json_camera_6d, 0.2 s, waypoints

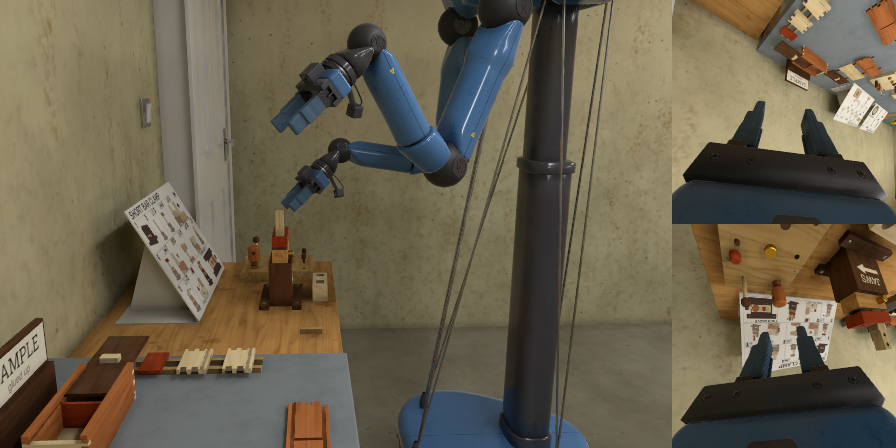R -131 -56 1735, -64 72 -25, 53 18 -83, 36. L -86 -180 1085, -65 72 -26, 53 19 -83, 52. Base. Camera 540, 0 -97 -23
{"right": {"position": [-0.131, -0.056, 1.735], "rotation": [0.549, 0.668, 0.503, 0.532, 0.184, -0.826], "gripper": 0.036}, "left": {"position": [-0.086, -0.180, 1.085], "rotation": [0.546, 0.671, 0.502, 0.532, 0.186, -0.826], "gripper": 0.052}, "base": [0.000, 0.000, 0.000]}

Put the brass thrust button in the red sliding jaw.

{"right": {"position": [-0.131, -0.019, 1.744], "rotation": [0.546, 0.667, 0.507, 0.540, 0.183, -0.822], "gripper": 0.036}, "left": {"position": [-0.086, -0.143, 1.094], "rotation": [0.542, 0.668, 0.510, 0.531, 0.199, -0.824], "gripper": 0.052}, "base": [-0.001, 0.000, 0.000]}
